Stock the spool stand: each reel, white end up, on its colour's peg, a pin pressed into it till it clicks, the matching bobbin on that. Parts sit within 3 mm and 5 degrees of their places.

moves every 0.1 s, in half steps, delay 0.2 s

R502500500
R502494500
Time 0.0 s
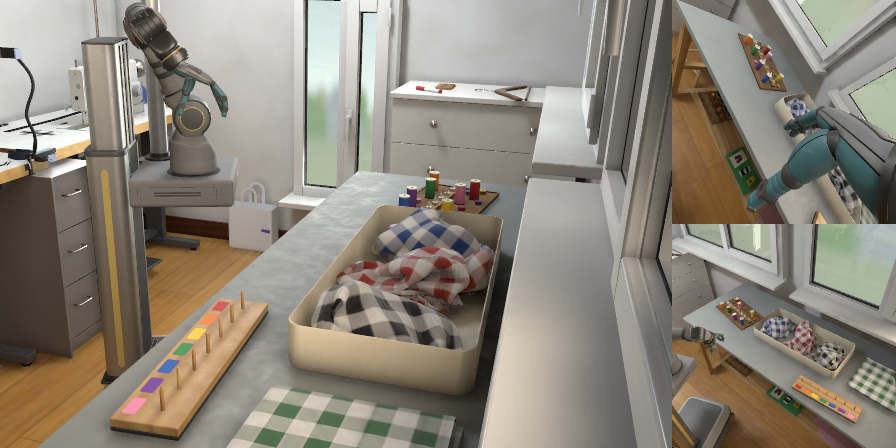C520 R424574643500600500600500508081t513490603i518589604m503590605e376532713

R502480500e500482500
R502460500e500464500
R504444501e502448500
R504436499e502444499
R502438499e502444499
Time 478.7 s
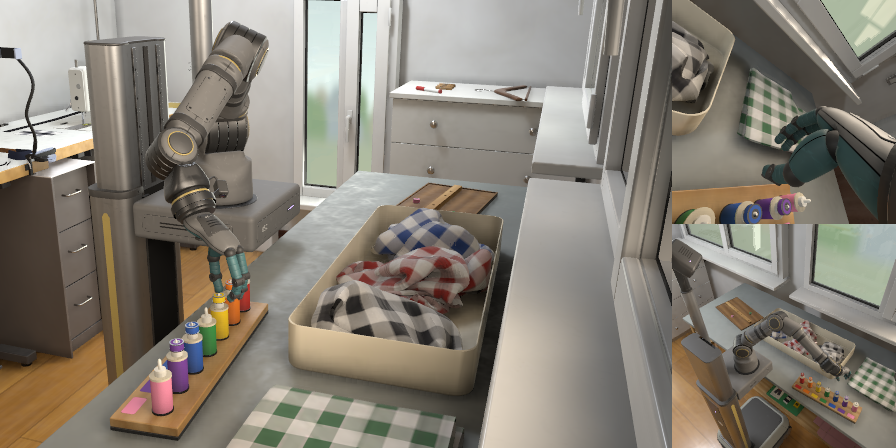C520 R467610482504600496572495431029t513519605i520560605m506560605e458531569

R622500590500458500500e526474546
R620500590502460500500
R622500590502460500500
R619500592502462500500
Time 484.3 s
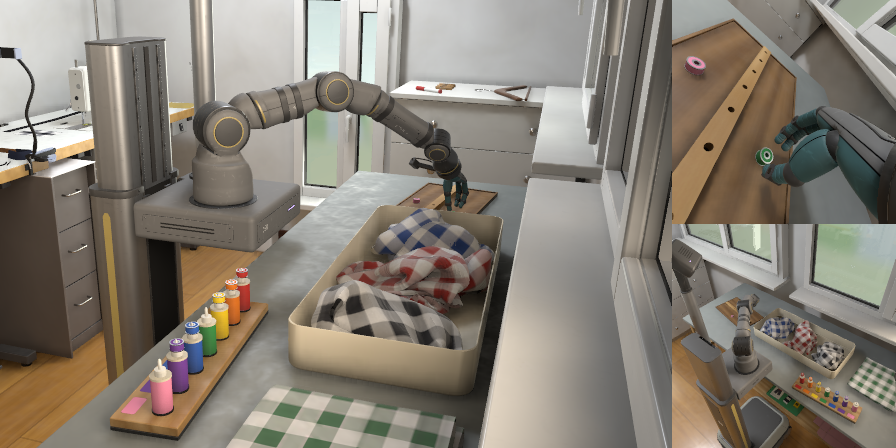C520 R581640686503600504569495572029t513519605i520560605m506560605e497560639

R499528506
R499526504
R500518500
hold
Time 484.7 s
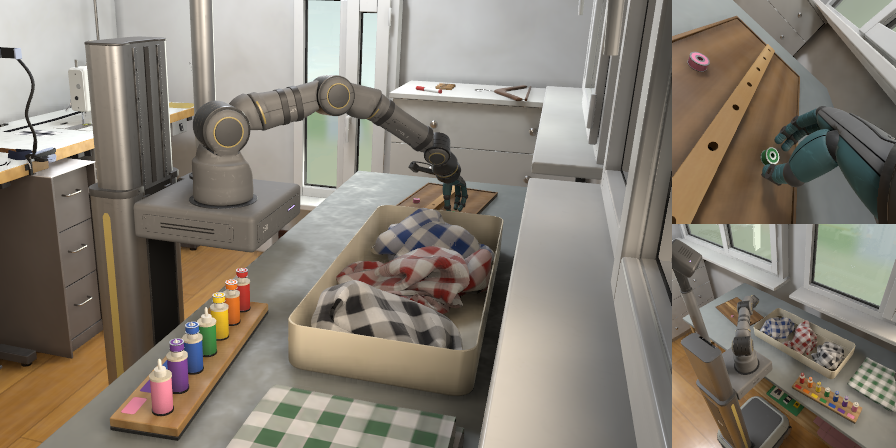C520 R581644687503600504569495573029t513519605i520560605m506560605e498563639

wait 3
Rt500504499i500498500m500497500
R500502498t500506499i500496500m500495500
Rt500506500
Ri500496500m500495500
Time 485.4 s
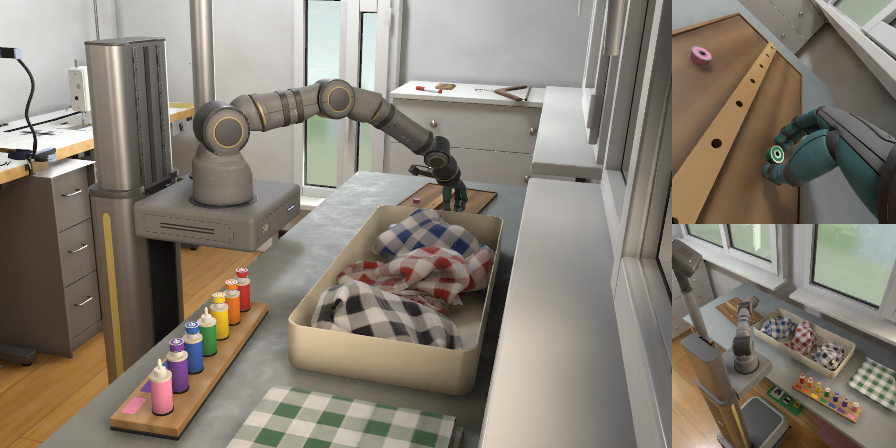C520 R581645687503600504569495573026t513520604i520559605m506559605e498564639

Rt500504500i500496500m500495500
Rt500505500i500496500m500495500
Rt500506500i500496500m500495500
Rt499501500i500496500m499500500
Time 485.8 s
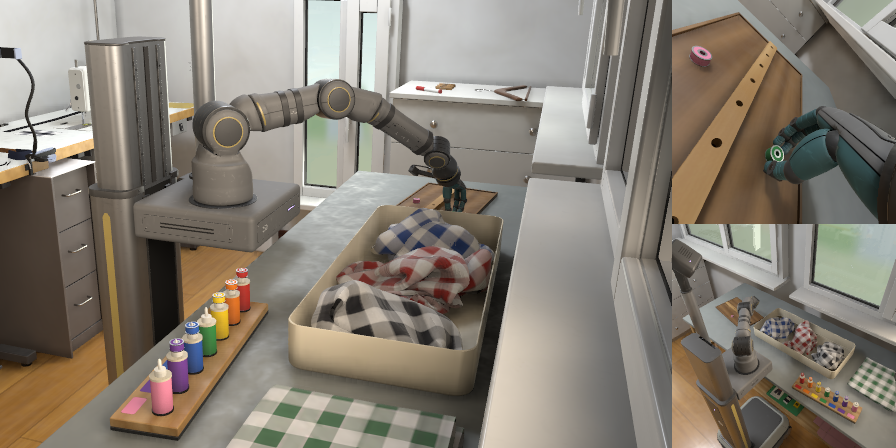C520 R581645687503600504569495573017t513523605i520554605m506553605e498564639

Rt500504499i500499500m500498499
Rt500509497i500498499m500497498
Rt500511497i499498499m500496498
Ri499497499
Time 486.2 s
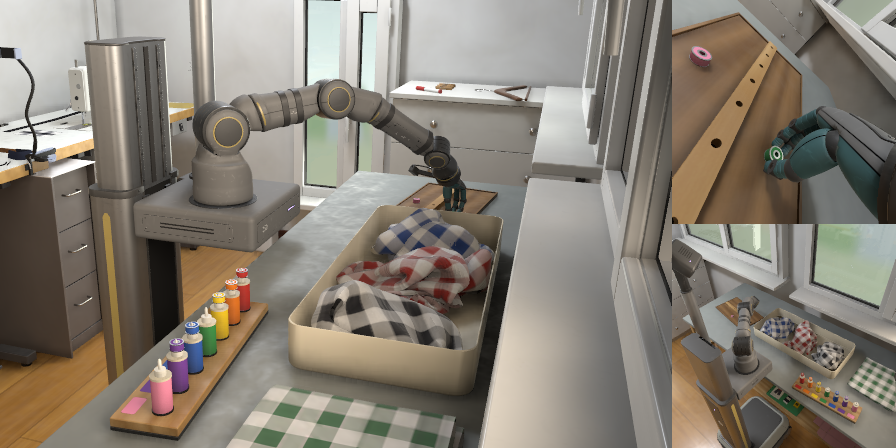C520 R581645687503600504569495573016t513524605i520552605m505551605e498564639

Ri499496499m499495499
hold
hold
hold
hold
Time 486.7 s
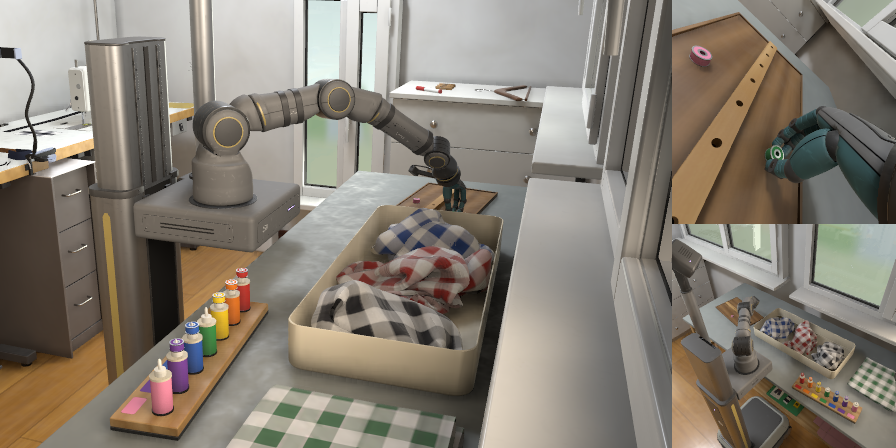C520 R581645687503600504569495573013t513525605i520553605m505550605e498564639

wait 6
R500498500
R500492500
R500484498
R500474498
R499464498
R499458498
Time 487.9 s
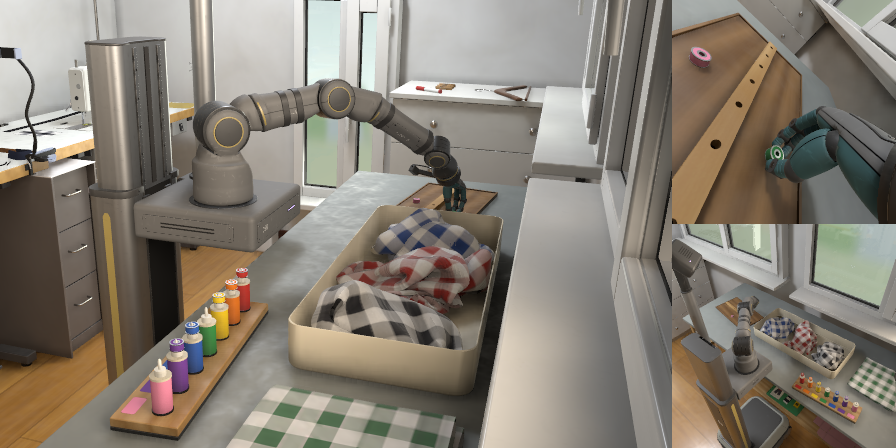C520 R581644687503600504569495573013t513526605i520553605m505550606e498563639

R499466498
R500480498
hold
hold
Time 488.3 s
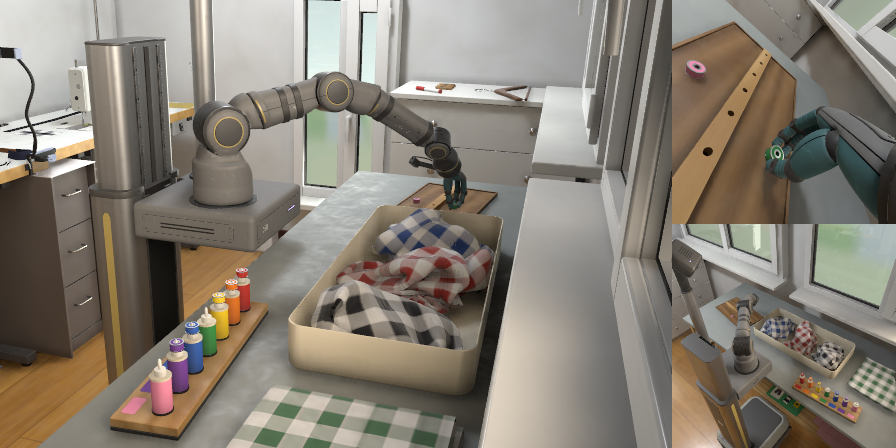C520 R581638687503600504569495573013t513526605i520553605m505550606e497559639

hold
R499468496500502500500
R497434489500504500500
R494400476500508500500
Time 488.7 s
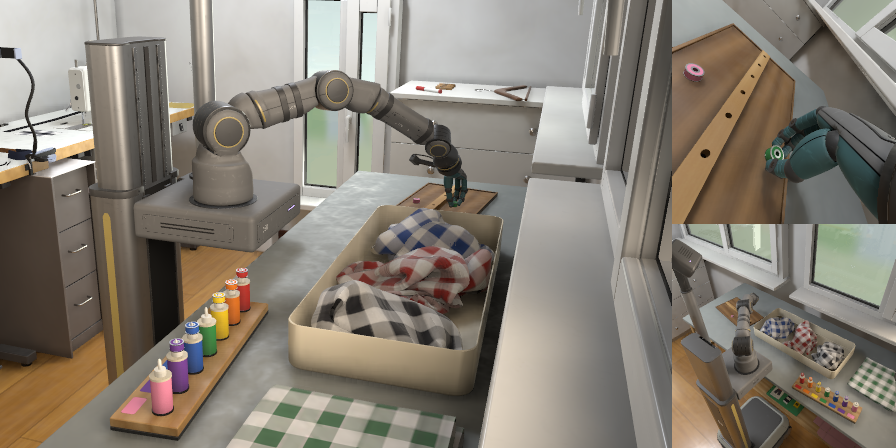C520 R581637687503600504569495573013t513526605i520553605m505550606e497559639

R488386456500512500500
R484392432500514500500
R479406410500516500500
R474428390500516500500
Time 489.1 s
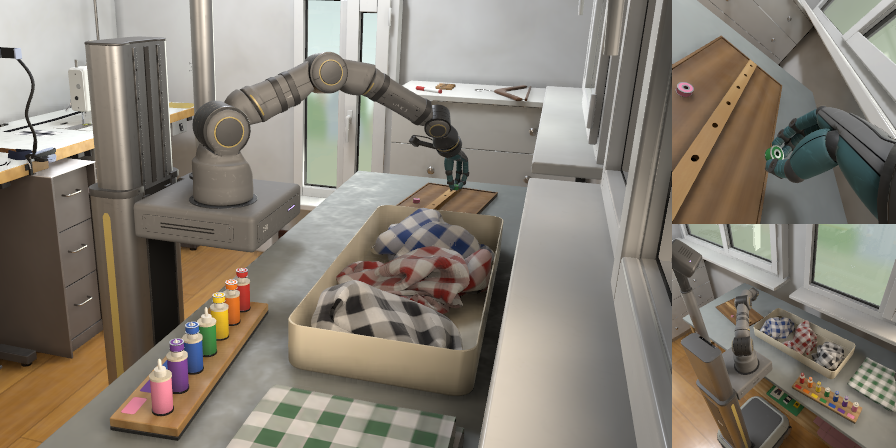C520 R580621681504600504573495569013t513526605i520553605m505550606e492546637

R470448379500516500500i499495499m501496498e458424454
R468468370500518500500
R469482369500518502500
R469492367500518502500
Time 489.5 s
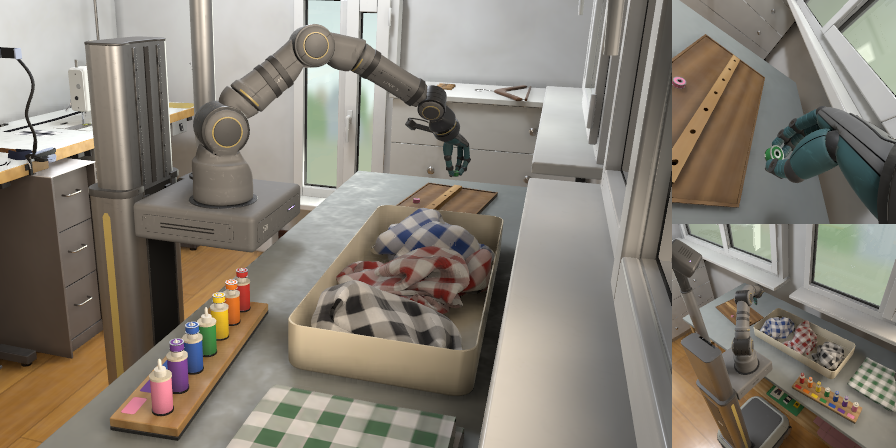C520 R576611663505600504579494562013t513526605i520553605m506550605e485532629

R470496365498518501500
R467498366498520500500
R467498366500520500500
R467498366500522500500
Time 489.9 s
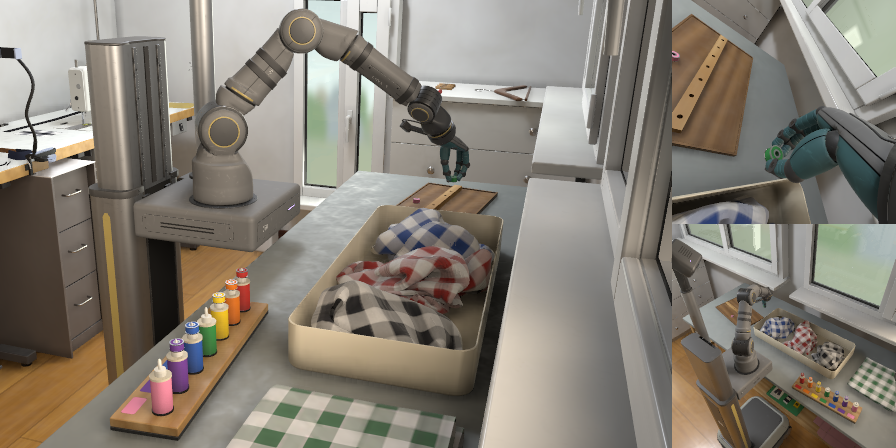C520 R571610641505600503585495553013t513526605i520553606m506550605e480526620

R467500366500520500500
R469500367500522502500
R469500367500522502500
R469498367500522502500e482490473
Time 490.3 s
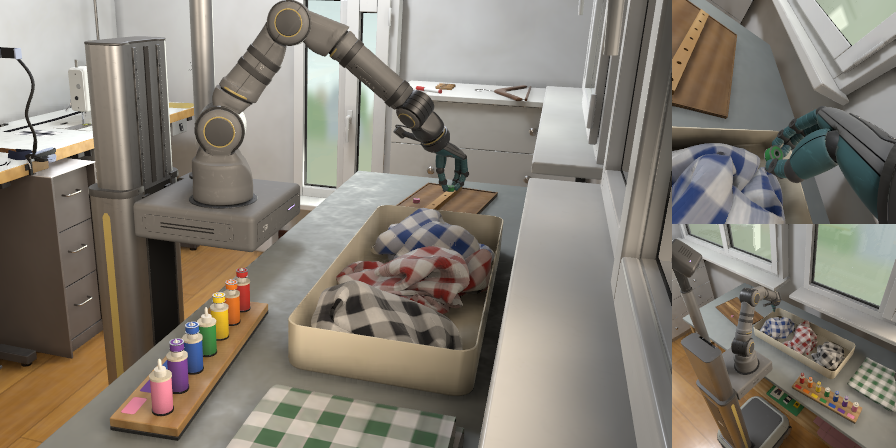C520 R566610620505600502590494542013t513526605i520553606m506550605e476522613

R467498366500522500500e484492473
R465498368500522500500
R461500369500524500500
R458498370500524500500
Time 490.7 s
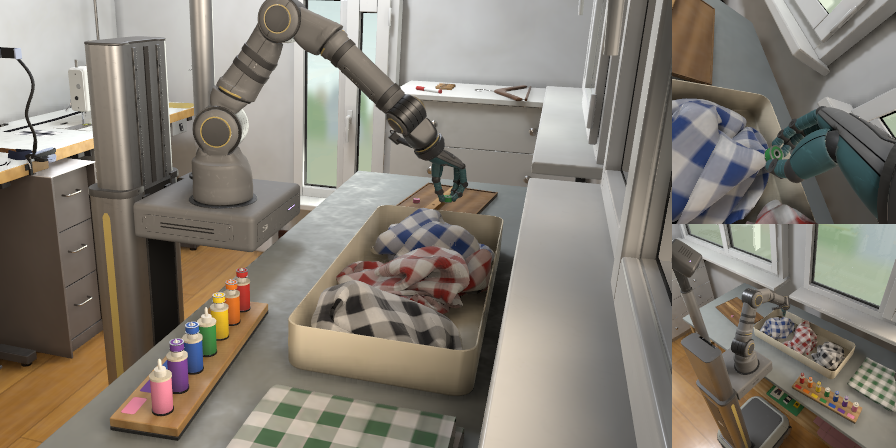C520 R561609601505600502594494532013t513526605i520553606m506550605e474521609

R454498371500524500500
R450500372500524500500
R445500375500526500500
R440500376498526501500t502509498i499495498
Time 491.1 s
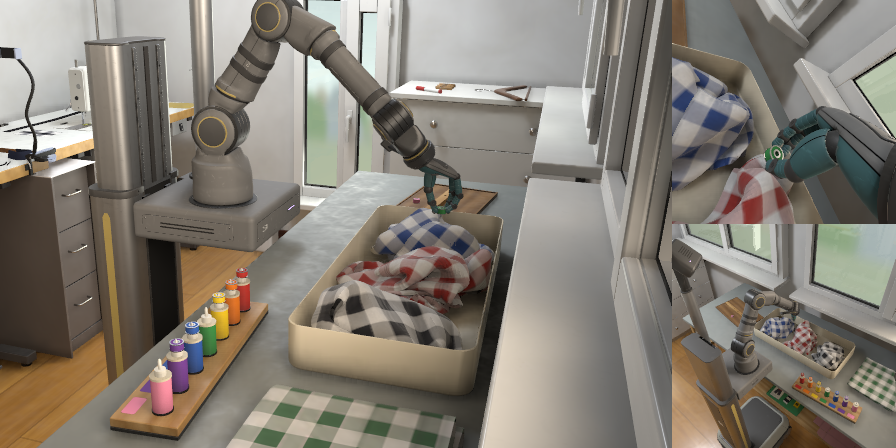C520 R554609577506600501598494518013t513526605i520553606m506550605e471520603

R435500381500528502500
R430500384500528502500
R425500387500528500500
R420500391500528500500
